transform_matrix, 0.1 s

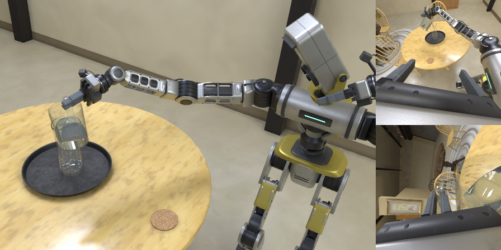R 597 -712 1140, 96 -21 -20, -27 -37 -89, 10. L 319 43 1299, 15 -82 -55, -94 4 -33, 110. Camera 1405 176 1852, -74 -39 -55, -51 86 7
right matrix: -0.114 -0.269 0.956 0.597 -0.905 -0.370 -0.212 -0.712 0.411 -0.889 -0.201 1.140; gripper: 0.010
left matrix: -0.291 -0.945 0.153 0.319 -0.566 0.041 -0.823 0.043 0.772 -0.326 -0.546 1.299; gripper: 0.110

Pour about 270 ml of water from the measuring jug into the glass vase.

right matrix: -0.120 -0.256 0.959 0.594 -0.914 -0.349 -0.207 -0.714 0.388 -0.902 -0.192 1.144; gripper: 0.000
left matrix: -0.291 -0.944 0.153 0.318 -0.566 0.041 -0.824 0.044 0.772 -0.326 -0.546 1.299
